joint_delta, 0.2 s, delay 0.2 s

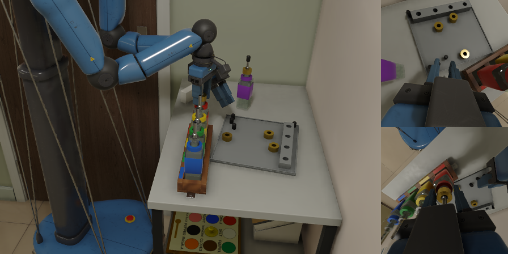R joints -38 17 97 0 -114 -130, 432 59 164, -1 0 -100, 21 98 0, 45. L joints 6 -13 109 23 -60 -35, 490 183 97, 61 -27 -74, -41 -91 0, 26. Torso joints 825. Base. Camera 771 -1067 807, -26 80 -54, 94 33 2

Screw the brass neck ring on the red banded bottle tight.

R499498503498500182476 B500500500
